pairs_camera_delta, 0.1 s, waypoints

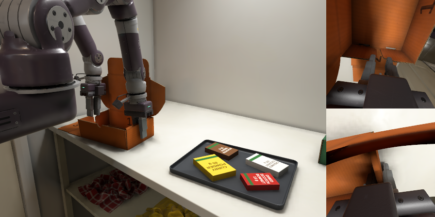R -82 94 881, 7 97 23, 84 7 -53, 15. L -288 18 993, -5 98 18, -53 13 -84, 25. Base. Camera 362, -1 -96 -27

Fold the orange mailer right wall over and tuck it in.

R: position x=+3 y=+13 z=+3 rotation rx=-0.1 ry=+0.0 rz=-0.5 grip=-5 | L: position x=-1 y=+8 z=+2 rotation rx=+0.2 ry=+0.4 rz=+0.1 grip=+2 | base forward=+0 left=+0 turn_left=+0.0
